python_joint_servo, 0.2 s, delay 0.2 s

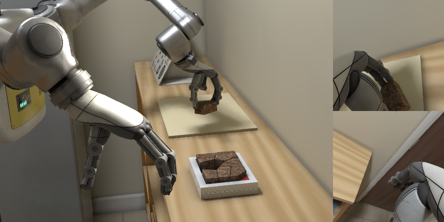R joints 13 136 -34 135 80 -18 52, 473 -480 1090, 0 0 -100, 100 0 0, 104, tips 9 -10 133, 25 112 135, 7 113 135, -11 113 131. L joints 98 85 -111 120 -122 71 -71, 525 400 946, 0 0 -100, -71 -70 0, 59, tips 12 -12 134, 26 -87 135, 7 -87 135, -11 -47 60. Torso joints 709. Base. Camera 653 -1204 1427, -15 94 -30, 99 14 -6
right.servo_j([0.223, 2.382, -0.586, 2.357, 1.401, -0.319, 0.910])
right.gripper.move(0.104)
right.move_thumb(0.009, -0.010, 0.133)
right.move_index(0.025, 0.112, 0.135)
right.move_middle(0.007, 0.113, 0.135)
right.move_ring(-0.011, 0.113, 0.131)
left.servo_j([1.708, 1.480, -1.938, 2.096, -2.132, 1.236, -1.236])
left.gripper.move(0.059)
left.move_thumb(0.012, -0.012, 0.134)
left.move_index(0.026, -0.087, 0.135)
left.move_middle(0.007, -0.087, 0.135)
left.move_ring(-0.011, -0.047, 0.060)
torso.move(0.709)
base.move(0.000, 0.000, 0.000)

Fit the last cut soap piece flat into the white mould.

right.servo_j([0.224, 2.384, -0.589, 2.358, 1.401, -0.316, 0.910])
left.servo_j([1.719, 1.113, -1.851, 1.987, -1.987, 1.445, -0.941])
left.gripper.move(0.044)
left.move_thumb(0.012, -0.031, 0.132)
left.move_index(0.025, -0.079, 0.134)
left.move_middle(0.006, -0.077, 0.133)
left.move_ring(-0.011, -0.046, 0.061)
